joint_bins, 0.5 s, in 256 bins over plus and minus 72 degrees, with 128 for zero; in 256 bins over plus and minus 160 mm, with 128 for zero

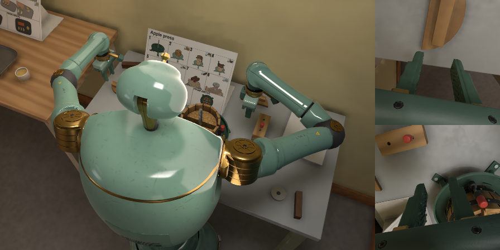R joints 74 58 -68 121 124 -123 24, 406 -258 985, -1 0 -100, -98 19 0, 30. L joints 72 39 -71 48 102 -96 -68, 585 408 848, -1 1 -100, -97 25 1, 38. Torso joints 338. Base. Camera -357 -201 2015, 53 13 -84, 21 -98 -2

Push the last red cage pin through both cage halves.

106 131 137 105 102 148 89 71 128 128 128 128 128 128 128 88 128 128 128 128
